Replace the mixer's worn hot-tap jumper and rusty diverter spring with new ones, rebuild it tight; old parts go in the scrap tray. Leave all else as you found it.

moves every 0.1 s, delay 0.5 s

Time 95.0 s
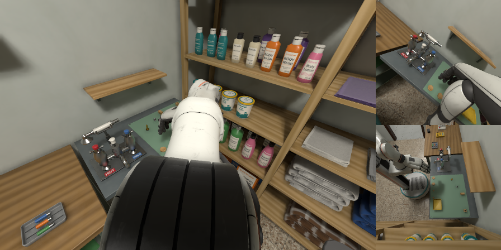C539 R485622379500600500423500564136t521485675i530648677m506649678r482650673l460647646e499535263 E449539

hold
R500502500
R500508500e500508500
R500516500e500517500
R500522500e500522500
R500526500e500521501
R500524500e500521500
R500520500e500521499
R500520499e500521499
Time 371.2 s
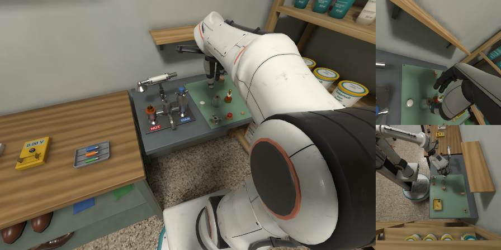C549 R537600407509599507536490593039t522536677i534597678m509596678r486557594l469555585e529531269 E483549

R507507502
hold
R500500500500500500500
hold
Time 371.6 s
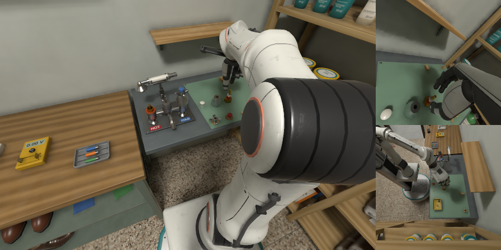C549 R555608414503600506547493588039t522536677i534597678m509596678r486557594l469555585e530531279 E483549

hold
hold
hold
hold
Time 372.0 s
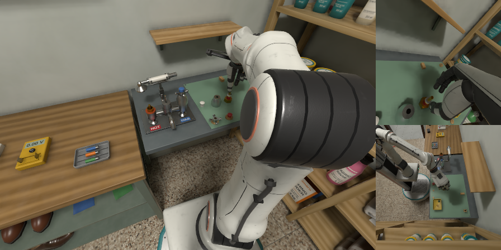C549 R558611416503600506549493587039t522536677i534597678m509596678r486557594l469555585e530531280 E483549

hold
R499499499
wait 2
R500500499
hold
R500500499t500503500i500497500m500498500
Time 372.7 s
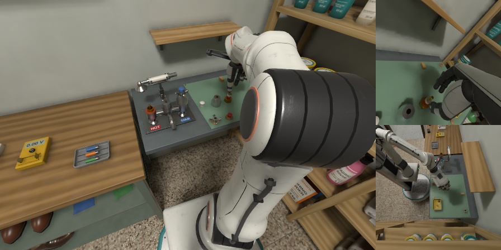C549 R558611416503600506549493587039t522536677i534597678m509596678r486557594l469555585e530531280 E483549

R500505499t500505500i500498500l501500499
R500511499t501518496i499492498m500492498r500500497l501500497
R499521500t500502500i500499500m500499500r500499500l501500500
R499526500t501513496i499492498m500493498r500500498l500500498
R500526500t499491502i500502501m500502501r500500502l500500502
R500521500m500502501l500500501
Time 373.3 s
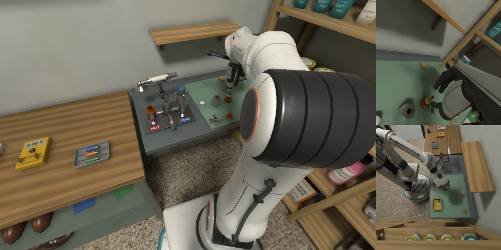C549 R558612416503600506549493587034t522539677i534595678m509595678r486557594l470555585e530531280 E483549

R500514499
R500507499
R500503499
hold
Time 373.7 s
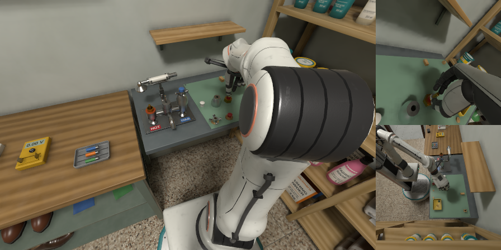C549 R558622416503600506549493587018t522550674i533589677m509589676r486557592l470555583e530531283 E483549

hold
Rt500504500i500498500m500498500
Rt500506500i500496500m500496500
Ri500496500m500496500
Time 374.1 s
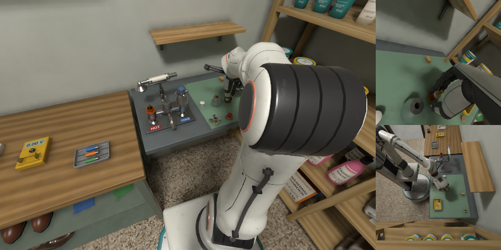C549 R558627416503600506549493587032t521540677i533593678m509593678r486557594l469555584e531532284 E483549

Rt500505500i500496500m500496500
Rt500504500i500496500m500496500
Rt500504500i500495500m500496500
Rt500501500i501500500m500495500
Ri500499500m501500500
Rt501507498i499497499m500498499r500500498l501500499
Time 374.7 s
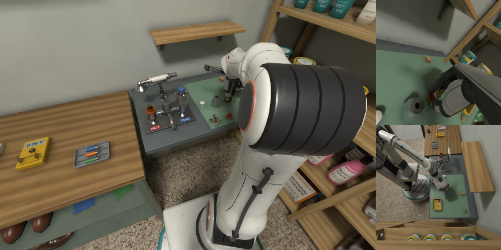C549 R558627416503600506549493587022t521545677i533589678m509589678r486557594l469555584e531532284 E483549

Rt501512496i499494498m500497498r500500496l501501496
Rt501510497i499495498r500500496
Rt501510497m500496498r500500496l501501496
Ri499495498r500500496l501501496
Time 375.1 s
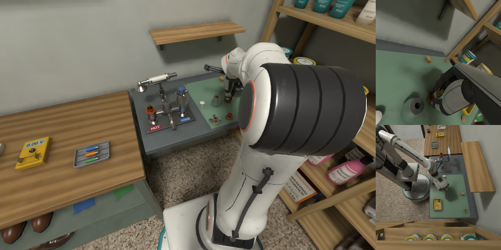C549 R558627416503600506549493587017t521547677i534587678m509585678r486557594l469555584e531532284 E483549

Rr500501496
Rm499496498r500501496l500501497
R500498499t501510497i499494499m499495498r500501496l500501497
R500492499t501511497r500501496l500501497
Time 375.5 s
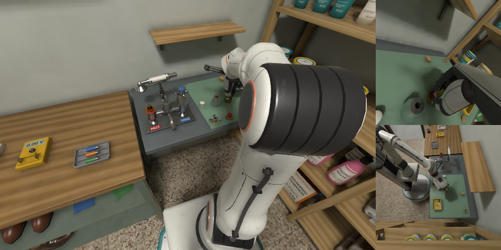C549 R558627416503600506549493587015t522549676i534586678m509585678r486557590l470556581e531532284 E483549

R500483499r500501496l500501497
R496469498i499493498r499501497
R491459496t501512497m500495498r499502498l500501498
R483455492t501513496i499492497m500494498
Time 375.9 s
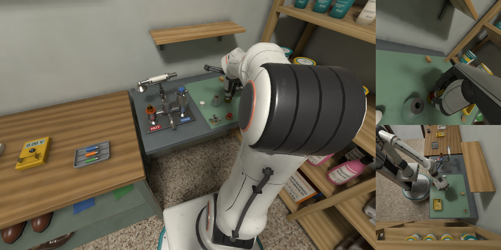C549 R558627416503600506549493587015t522550676i534586678m509585677r486558585l470558576e531532284 E483549

R475456489500501499500r500502499
R468460486t501514496
R462464485500501500500
R459470483499501501500
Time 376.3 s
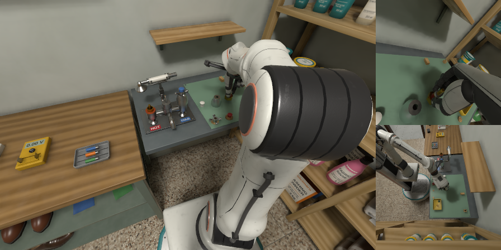C549 R556618415503600506549493587014t522550676i534586678m508585677r486559581l469559573e530531280 E483549

R457474482499501500500
R455478481499501500500
R454480481499502501500
R453483481
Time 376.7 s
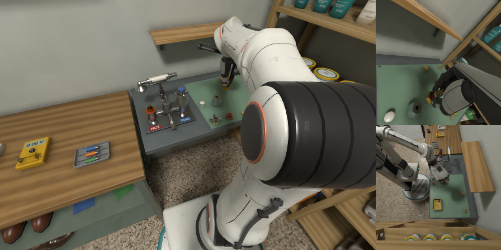C549 R545600410504600507551492586014t521550676i534585678m509585677r486561580l469560572e529531271 E483549

R453486480499501500500
R451489479499501500500
R452491480499501501500
R451494480499501501500
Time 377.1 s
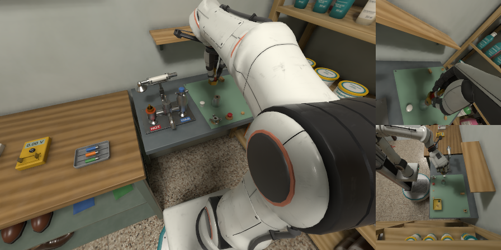C549 R526589403505600507553491585014t521550676i534585678m509585677r486561580l469560572e530531266 E483549

R451497480499502501500
R451500480
R452503480499501500500
R452508480499501500500
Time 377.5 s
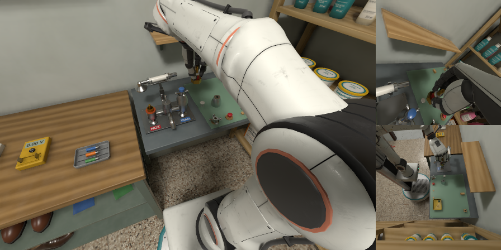C549 R505583394505600508555491583014t521550676i534585678m509585677r486561580l469559572e531531266 E483549

R453513480499501501500
R457521482499501501500
R463529484499501501500
R476535489
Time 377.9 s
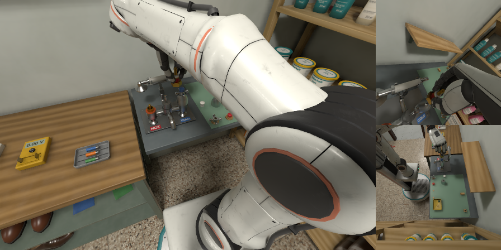C549 R484582386505600508557491582014t521550676i534585678m509585677r486561580l469559572e529531271 E483549

R489534495
R497524498499500501500
R500513499
R501505499
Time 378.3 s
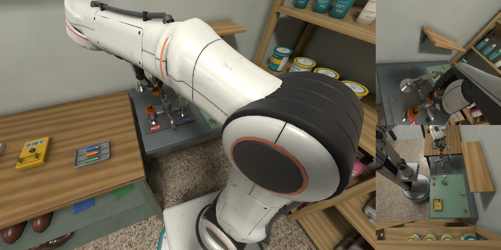C549 R465589378506600508559490580014t521550676i534585678m509585677r486561580l469560572e523531276 E483549

hold
hold
hold
hold
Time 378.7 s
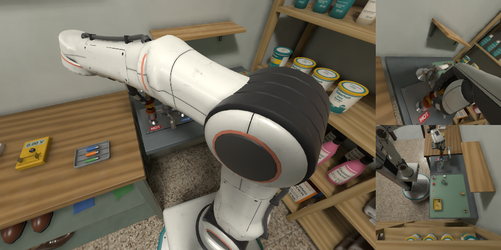C549 R459601376505600507559491580014t521550676i534585678m509585677r486561580l469559572e521531278 E483549

hold
hold
R502499500
hold
R502499500
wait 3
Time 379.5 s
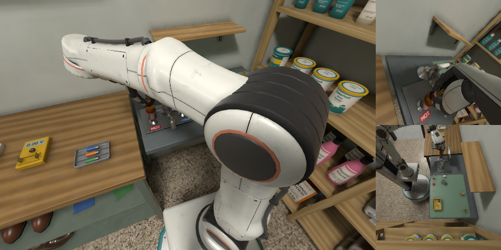C549 R459602376505600507559492580014t521550676i534585678m509585677r486561580l469559572e521531278 E483549

hold
R501499500
R501501500
R501503500
R501505500
R501505500
R501505499m500493497
R501499499
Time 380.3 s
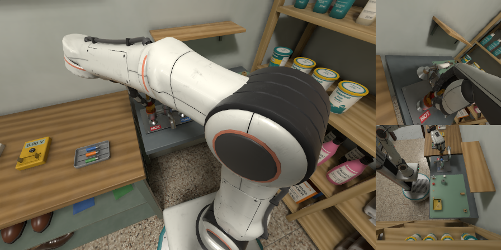C549 R460602376505600507559492580014t521550676i534585678m509585677r486561580l469559572e521531278 E483549

hold
hold
hold
hold
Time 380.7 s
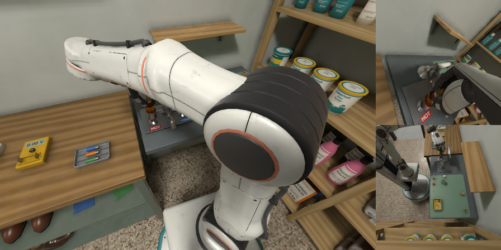C549 R460604377505600507559492580013t521551676i534586678m509585677r486561580l469560572e521531278 E483549

hold
hold
R501501499
R501502499
